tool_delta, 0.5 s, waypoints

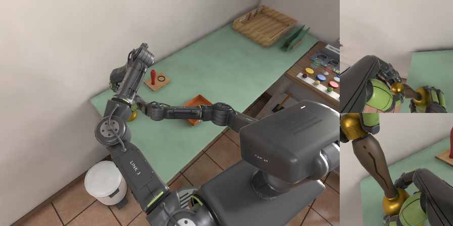R -176 793 583, -80 61 -2, -3 0 100, 54, tips 15 10 125, 24 76 125, 7 82 125, -10 43 56, -22 41 51. L -169 639 583, -1 100 2, 99 1 -14, 19, tips 14 -31 124, 21 -64 125, 3 -65 126, -13 -58 122, -27 -60 109. Base. Camera 855, 6 82 57, 100 -7 0

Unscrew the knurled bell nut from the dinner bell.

R499500501500500500485t500521498i499491498m500491499r500500499l501499501 L498500500499500584506t500503500i500497500m500497500r500494500l500494500 B500500500
